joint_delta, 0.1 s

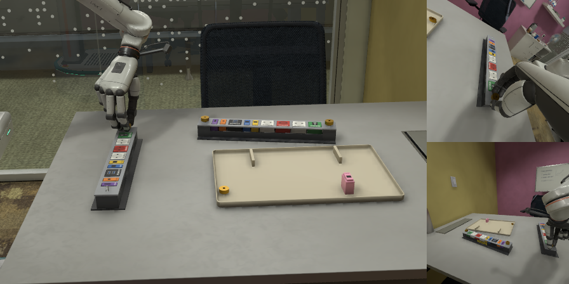R joints -27 35 95 -50 99 125, 525 137 66, 1 -1 -100, -49 -87 0, 17, tips 21 47 176, 33 85 177, 9 84 177, -14 59 80, -31 59 73. Torso joints 451. Base. Camera 624 -1525 741, 9 91 -41, 99 -11 -2

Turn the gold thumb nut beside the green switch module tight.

R557549416580604605485t502512496i499496499m500495498r500501499l501500500 B500500500
